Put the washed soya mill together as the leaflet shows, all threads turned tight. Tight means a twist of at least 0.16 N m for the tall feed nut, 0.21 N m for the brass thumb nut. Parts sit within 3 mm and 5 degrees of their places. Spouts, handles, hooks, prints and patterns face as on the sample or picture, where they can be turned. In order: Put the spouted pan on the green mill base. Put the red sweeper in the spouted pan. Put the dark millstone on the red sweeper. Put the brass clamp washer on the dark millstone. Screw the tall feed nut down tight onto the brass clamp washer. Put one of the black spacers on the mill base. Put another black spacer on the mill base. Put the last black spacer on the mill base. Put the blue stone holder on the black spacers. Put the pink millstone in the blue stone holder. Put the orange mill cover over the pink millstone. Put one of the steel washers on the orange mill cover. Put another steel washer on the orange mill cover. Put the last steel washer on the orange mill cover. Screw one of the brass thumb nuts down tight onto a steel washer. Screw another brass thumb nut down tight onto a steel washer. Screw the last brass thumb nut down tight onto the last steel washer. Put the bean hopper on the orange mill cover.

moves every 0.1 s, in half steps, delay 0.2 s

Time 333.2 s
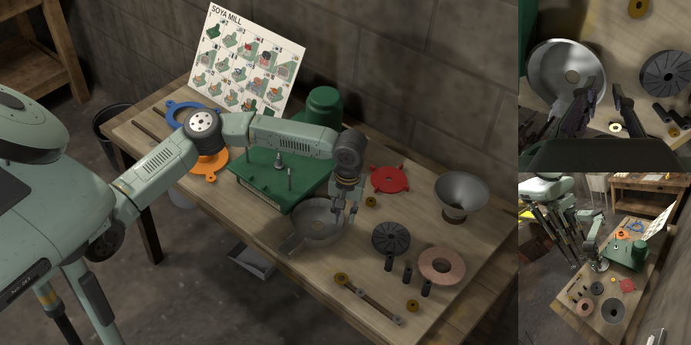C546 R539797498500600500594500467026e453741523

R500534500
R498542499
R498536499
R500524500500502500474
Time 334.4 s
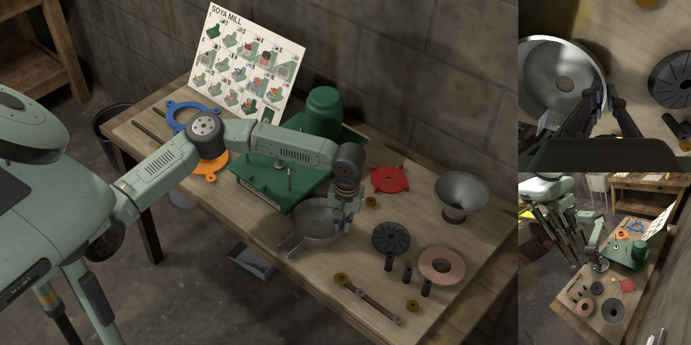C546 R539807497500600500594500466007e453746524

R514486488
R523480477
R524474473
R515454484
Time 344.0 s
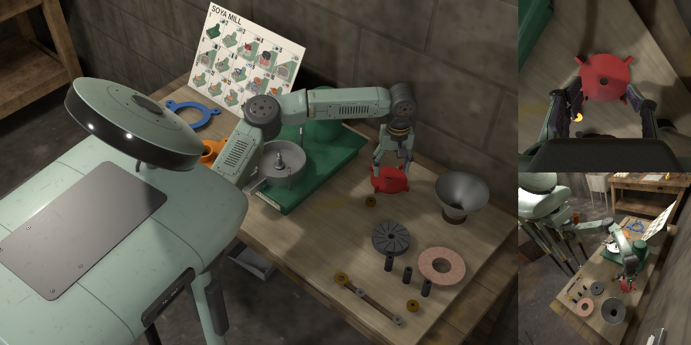C546 R578802544500600500600500502078e488744536

hold
hold
hold
R500508500
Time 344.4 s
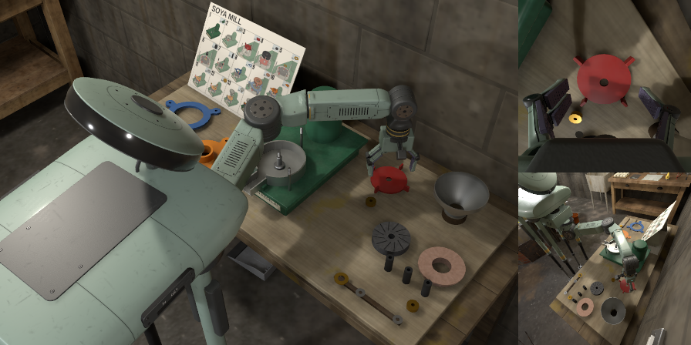C546 R578803544500600500600500502113e488745536

R498518499
R498532499
R497540500
R498536499
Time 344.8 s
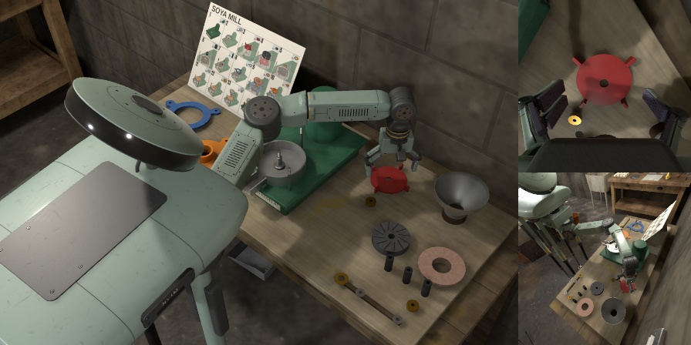C546 R578805544500600500600500502118e488746537

R501524498500500497460
R500512500500500497460
R499504502500500500460
R500502500500500500460
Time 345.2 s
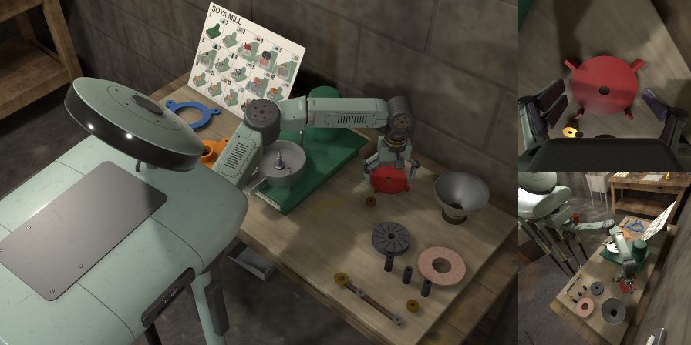C546 R578812544500600500600500502116e488749538

R500502500500500500460
R500502500500500500490
R500502500500500500490
R500502500500500500490
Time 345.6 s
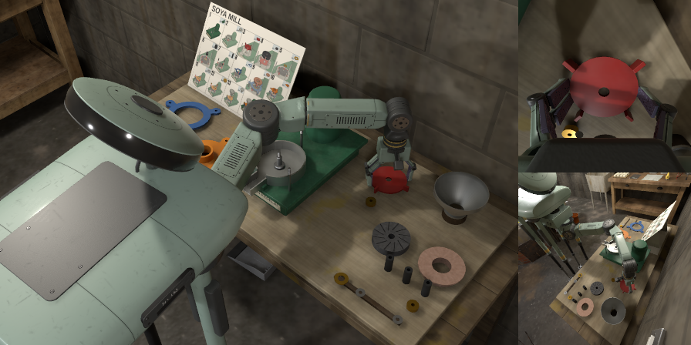C546 R578813544501600500600499502104e487749538

hold
hold
R498486499
R493468499
R476442499500502500500
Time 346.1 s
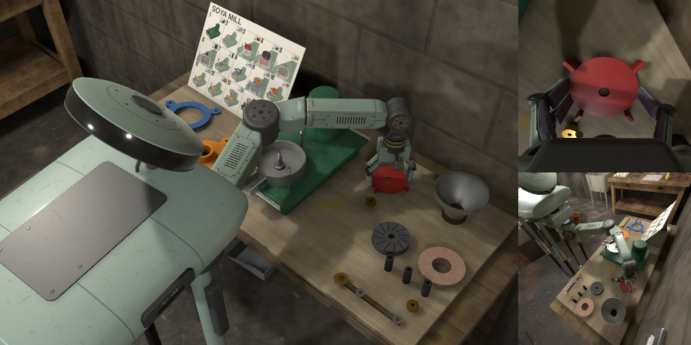C546 R578813544500600500600500502104e487749538

R451424497
R431424497500504500500
R420428495499506502500
R410436495499508502500
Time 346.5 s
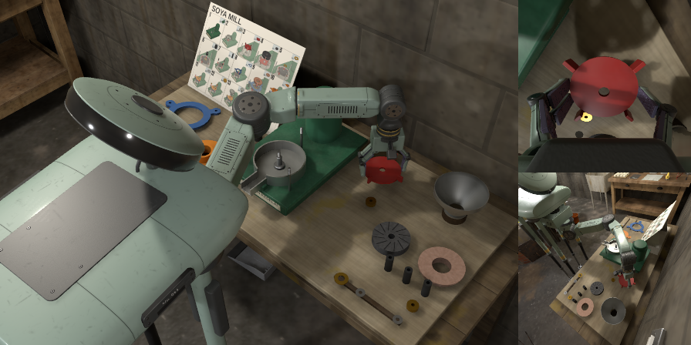C546 R570800544501600500600499501104e481743539

R403444494499508502500
R398454493499508502500
R397460492499508502500
R395464494499508502500
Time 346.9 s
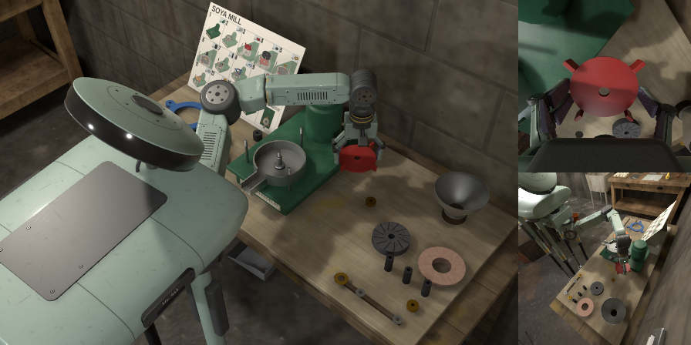C546 R550787543501600501600499495104e462735541

R394464495499508502500
R395464494497508500500
R394464493497508500500
R397466492499508502500
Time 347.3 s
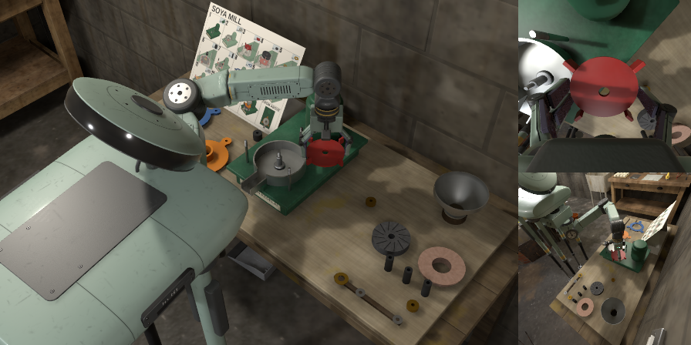C546 R527779541501600501599499489104e440731540

R400468495499508502500
R418480497499506502500
R440496496498504503500
R466514498e469506488
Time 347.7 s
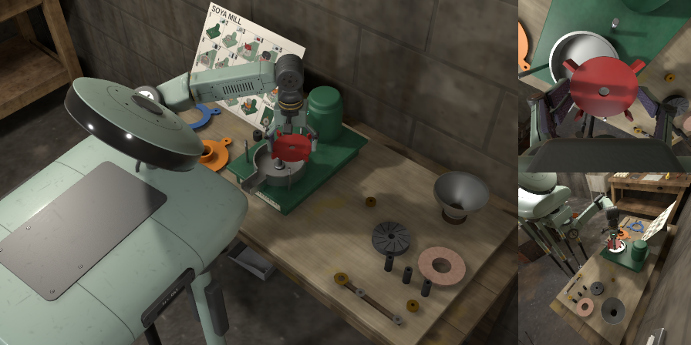C546 R505772540502600500599498483104e418731535

R487524500
R497516500500500500500
R500504500
hold
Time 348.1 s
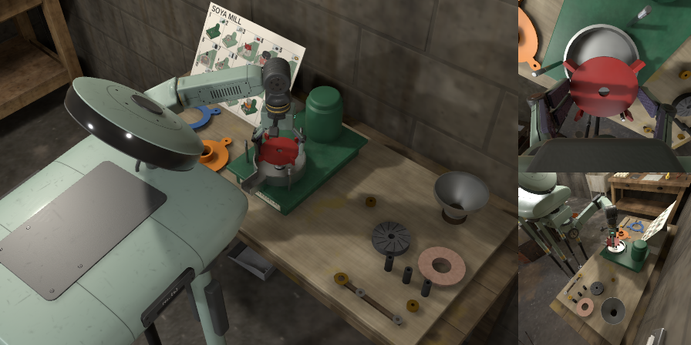C546 R499775539500600499598500481104e410733532

hold
R500500503500496500500
R501500508500492500500
R499502517500484500500
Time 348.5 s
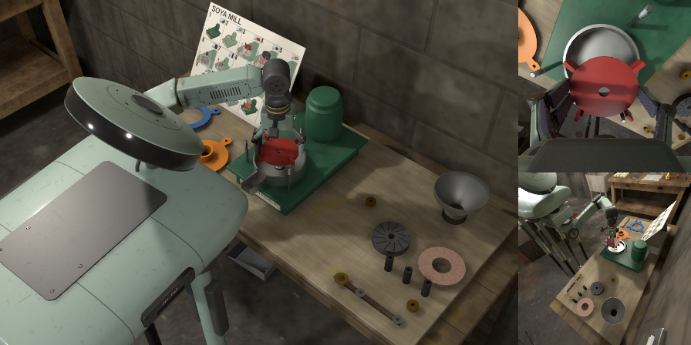C546 R499775539501600499598499482104e410733532

R498504522500476500500
R498504522500478500500
R499504517500484500500
R498518509500490500500
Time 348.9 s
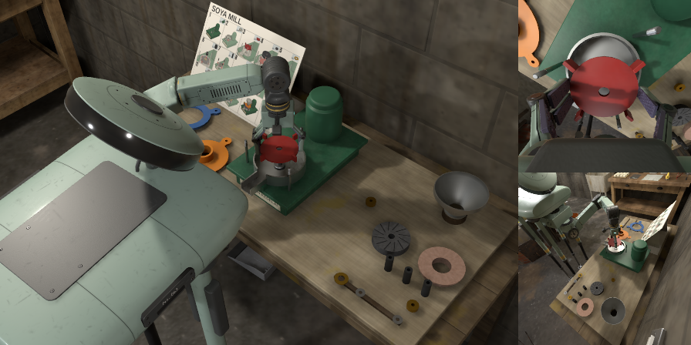C546 R498776543501600499600499495104e410733532

R500530503
R500532500
R500526500
R500514500
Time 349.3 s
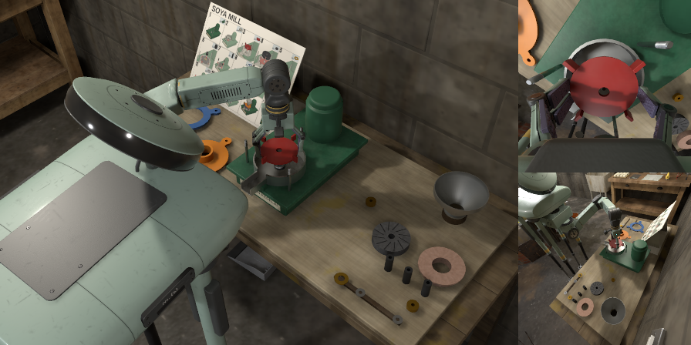C546 R498781545501600499600499502104e410734532

hold
hold
hold
R500502500
R500506500
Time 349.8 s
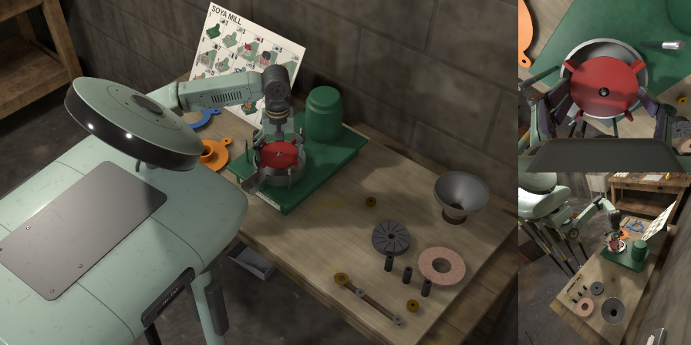C546 R498784545501600499600499501104e409736532

R500510500
R500510500
R500510500
R500510500
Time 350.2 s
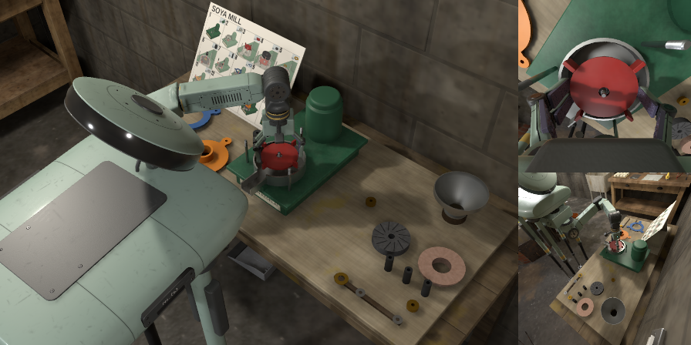C546 R499785545501600499600499501104e409736533

R500510500
R500510500
R500510500
R498510499
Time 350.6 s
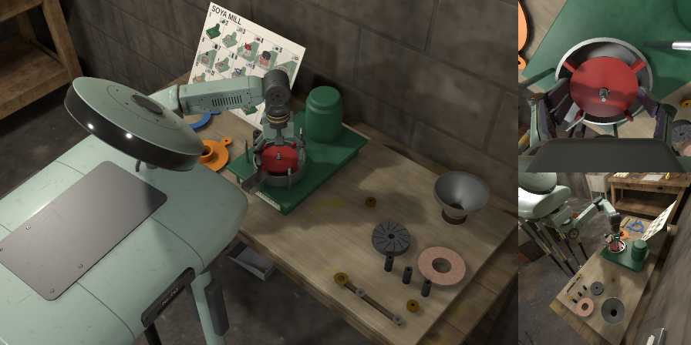C546 R499788545501600499600499501104e409738533

R498510499
R500510500
R500510500
R500510500
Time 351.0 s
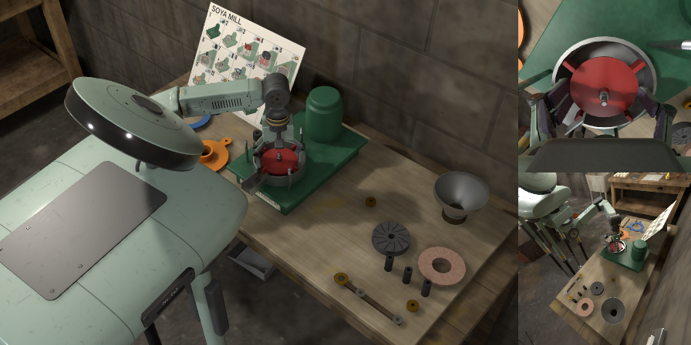C546 R498790545501600499600499501104e409739533

R500508500
R500504500
hold
hold
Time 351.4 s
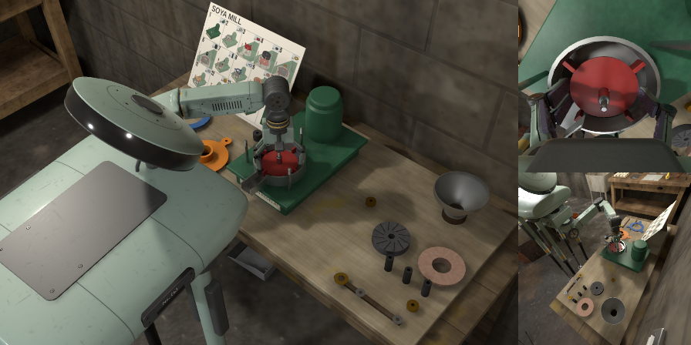C546 R498793545501600499600499501104e409740533

R500502500500498500510
R500502500500498500504
hold
hold
hold
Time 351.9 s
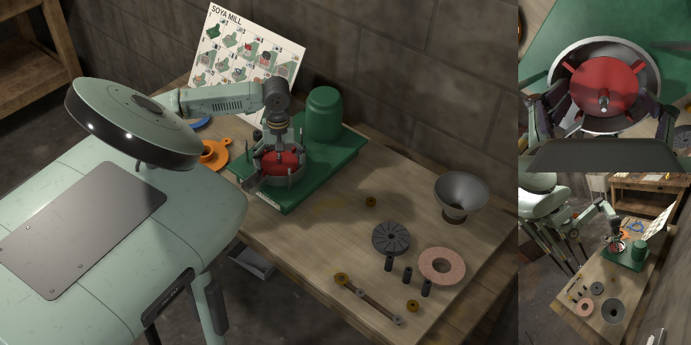C546 R498793545501600499600499502108e409740533

hold
R500484500
R500466500
R501442498
R509428495
R526434480
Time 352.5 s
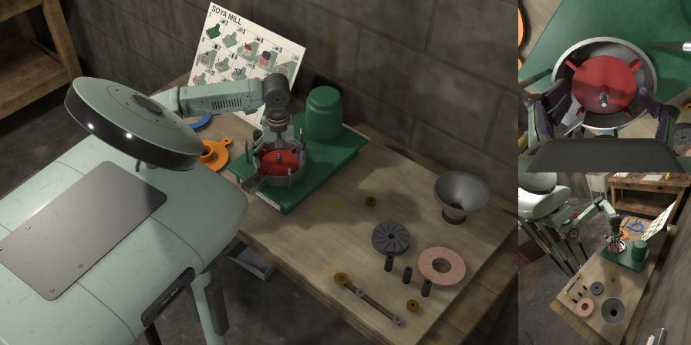C546 R498789545501600499600499502108e409738533

R546450465500502500506
R564464451e559460509
R577474441
R577484441
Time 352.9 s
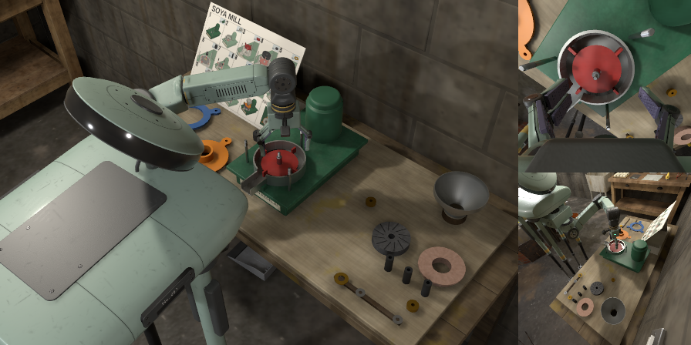C546 R504775541501600500600499502108e415731533

R576492443e584504526
R576508443500502500500e586516527
R577526441
R577536441
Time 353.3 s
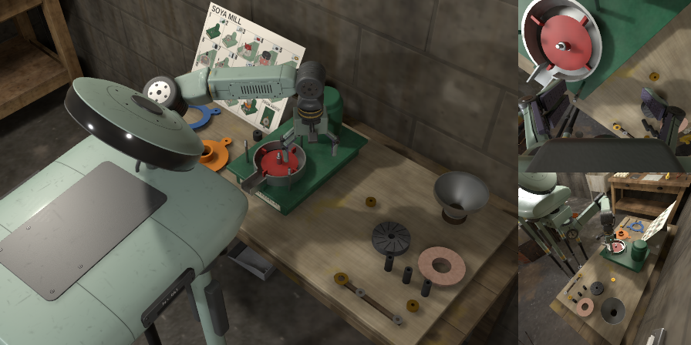C546 R521771528500600500600500502114e432726537

R578538440e594530516
R577542441e597538513
R576544443498502499500
R578542440
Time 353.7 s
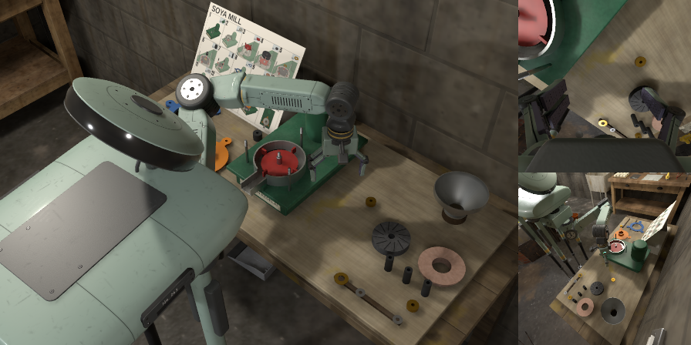C546 R538778515500600500600500501114e452729540

R578542440
R578542440
R576542443501502498500
R564542451
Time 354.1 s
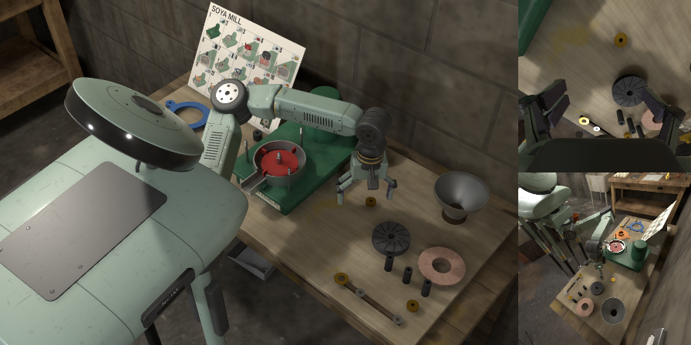C546 R555787502500600499600500500114e473733539

R553540462
R533536478
R512532491
R501518498
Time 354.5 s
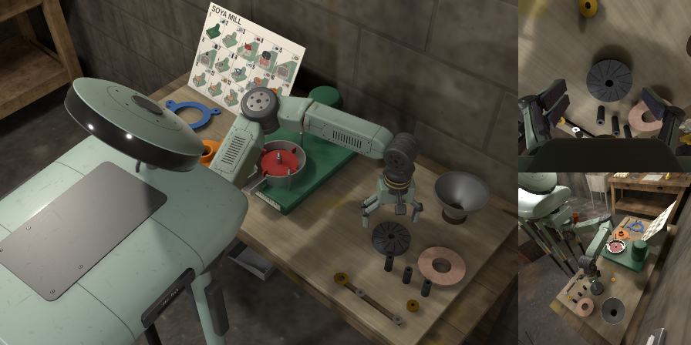C546 R569797490499600500600501499114e490736533

hold
hold
R500508500
R498518499
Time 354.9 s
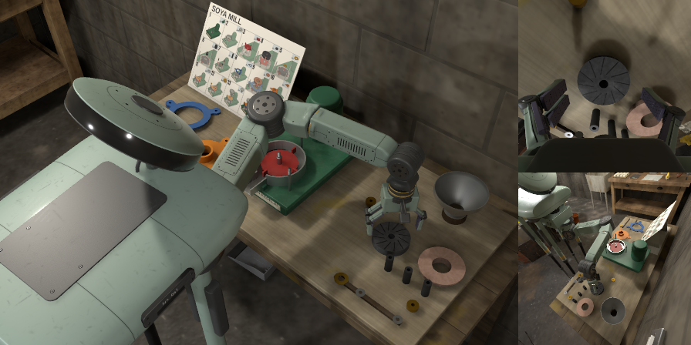C546 R571801489500600500600500499114e492738533

R498532499
R498540499500498500500
R498534499
R498522499500500500460
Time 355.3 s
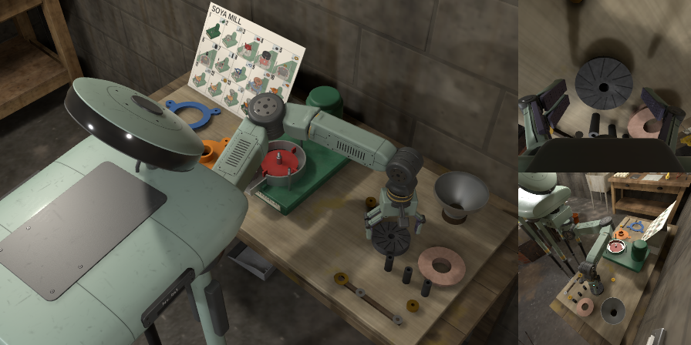C546 R571806489500600500600500499114e492740533

R500512500500500500460
R502506501500500500460
R502502501500500500460
R500500500500500500460
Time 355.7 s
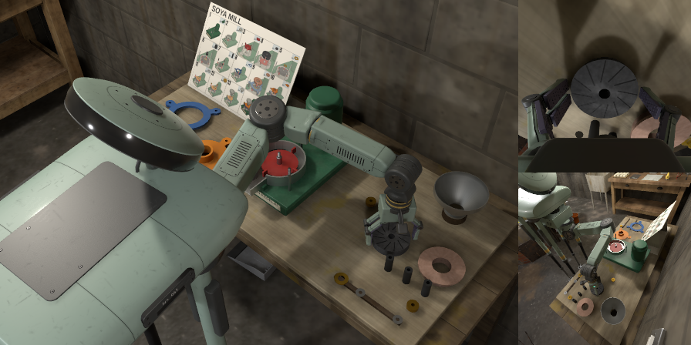C546 R571811489500600500600500500106e492743534

R500500500500500500490
R500500500500500500490
R499500502500500500490
hold
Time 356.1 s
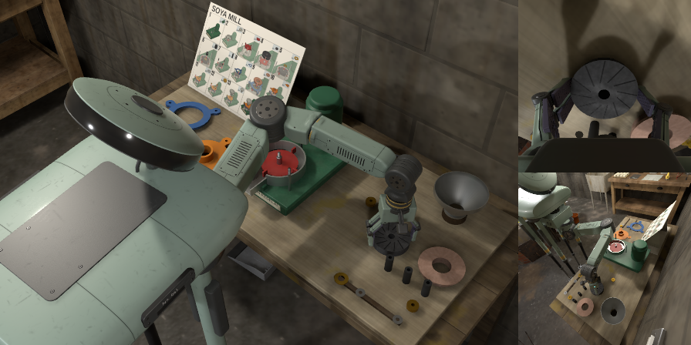C546 R571811489500600500600500500098e492743534

hold
R500500500
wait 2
R497486500
R492470507
R473454522
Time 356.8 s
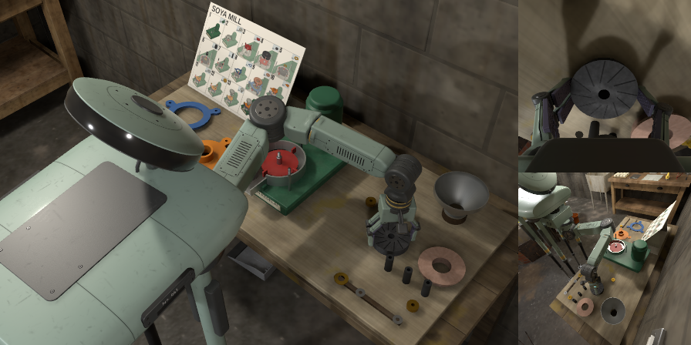C546 R570811489500600500600500500098e492743534

R450444537
R435440550
R429440554
R427442557
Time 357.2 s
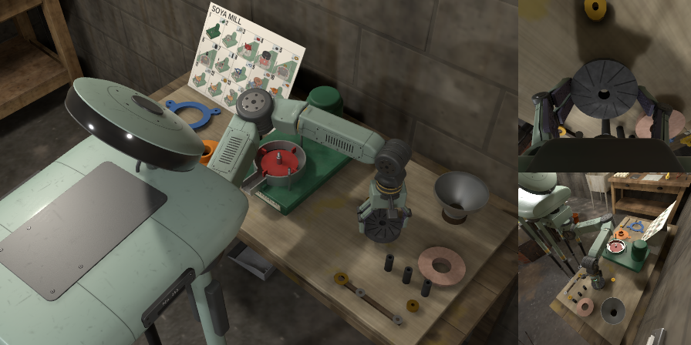C546 R563801495500600500600500500098e485739536

R427442557
R427442557499498502500
R426442559
R423442559
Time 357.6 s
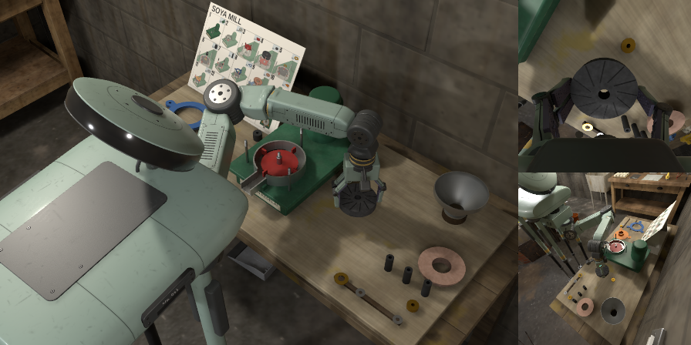C546 R547788507501600500600499500098e465733541

R425442556
R427444557
R424446560
R422456560
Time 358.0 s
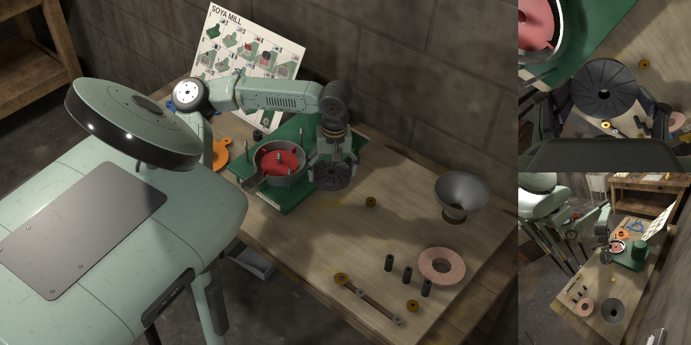C546 R531776520500600500600500501098e446731541

R422466560500498500500
R422482563
R422500563e425516482
R431512555e433496472
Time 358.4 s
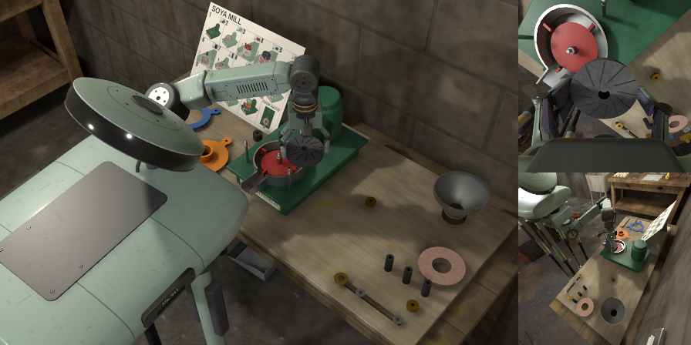C546 R513768533501600499600499501098e428732538

R448518540e447490473
R467534525
R482552514
R492552507
